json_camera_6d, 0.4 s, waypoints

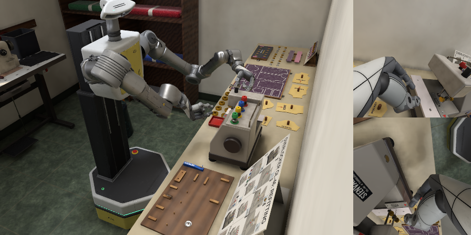R 155 -34 1346, 96 -13 25, -8 74 67, 8, tips 16 33 134, 16 68 136, 7 47 80, -11 44 71. L 327 -134 1465, -35 88 -32, -90 -23 36, 8, tips 16 -33 134, 17 -69 135, 6 -47 80, -11 -44 71. Base. Camera 894, -4 -83 -55
{"right": {"position": [0.155, -0.034, 1.346], "rotation": [0.270, 0.664, -0.698, -0.080, 0.738, 0.671], "gripper": 0.008, "thumb": [0.016, 0.033, 0.134], "index": [0.016, 0.068, 0.136], "middle": [0.007, 0.047, 0.080], "ring": [-0.011, 0.044, 0.071]}, "left": {"position": [0.327, -0.134, 1.465], "rotation": [-0.245, -0.421, -0.873, -0.903, -0.229, 0.363], "gripper": 0.008, "thumb": [0.016, -0.033, 0.134], "index": [0.017, -0.069, 0.135], "middle": [0.006, -0.047, 0.080], "ring": [-0.011, -0.044, 0.071]}, "base": [0.000, 0.000, 0.000]}

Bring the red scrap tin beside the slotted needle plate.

{"right": {"position": [0.155, -0.034, 1.346], "rotation": [0.269, 0.663, -0.698, -0.079, 0.738, 0.670], "gripper": 0.008, "thumb": [0.016, 0.033, 0.134], "index": [0.016, 0.068, 0.136], "middle": [0.007, 0.047, 0.080], "ring": [-0.011, 0.044, 0.071]}, "left": {"position": [0.328, -0.136, 1.467], "rotation": [-0.263, -0.430, -0.864, -0.902, -0.207, 0.378], "gripper": 0.008, "thumb": [0.015, -0.033, 0.134], "index": [0.017, -0.068, 0.135], "middle": [0.006, -0.047, 0.080], "ring": [-0.011, -0.044, 0.071]}, "base": [0.000, 0.000, 0.000]}
